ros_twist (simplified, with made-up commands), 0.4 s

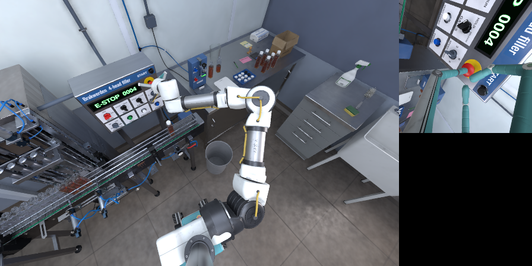R 778 -66 1369, 81 17 -56, 54 11 83, 8, tips 0 0 200, 13 8 146, -14 8 146. Base. Camera 38 -36 1998, 47 -20 -86, -40 -91 0

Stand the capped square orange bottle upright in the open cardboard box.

twist: {linear: {x: -0.133, y: -0.028, z: -0.014}, angular: {x: 0.00, y: 0.00, z: 0.00}}
gripper: {position: 0.009}
thumb: {thumb_x: 0.000, thumb_y: 0.000, thumb_z: 0.000}
index: {index_x: 0.000, index_y: 0.000, index_z: 0.000}
middle: {middle_x: 0.000, middle_y: 0.000, middle_z: 0.000}
cmd_vel: {linear: {x: 0.000, y: 0.000}, angular: {z: 0.000}}
